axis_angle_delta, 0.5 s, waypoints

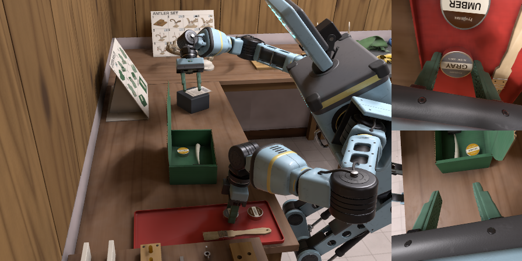R 580 -212 199, -11 66 -74, 99 15 -1, 48. L 450 330 21, 13 0 -99, 0 100 0, 47. Base. Camera 550 1204 791, 1 -87 -49, -100 -1 1

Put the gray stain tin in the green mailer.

right position: 0.1 0.0 0.0
left position: 1.0 -0.8 3.8; rotation: 0.17 0.25 0.95 0.4; gripper: 3.7
base: 0.0 0.0 0.0
